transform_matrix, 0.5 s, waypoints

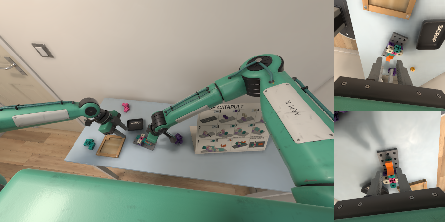R 432 129 871, 7 29 -95, -97 23 0, 32. L 425 269 929, 1 -45 -89, 100 0 1, 32. Base. Head 6 50. Camera 132 11 1489, 64 7 -77, 11 -99 0
right matrix: -0.219 -0.973 0.068 0.432 -0.928 0.230 0.294 0.129 -0.302 0.001 -0.953 0.871; gripper: 0.032
left matrix: 0.003 1.000 0.006 0.425 0.894 0.000 -0.449 0.269 -0.449 0.006 -0.894 0.929; gripper: 0.032
base: 0.000 0.000 0.000
head: 0.110 0.873

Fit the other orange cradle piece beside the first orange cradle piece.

right matrix: -0.211 -0.975 0.069 0.415 -0.929 0.222 0.294 0.097 -0.302 -0.002 -0.953 0.931
left matrix: 0.002 1.000 0.004 0.425 0.890 0.000 -0.457 0.269 -0.457 0.004 -0.890 0.928
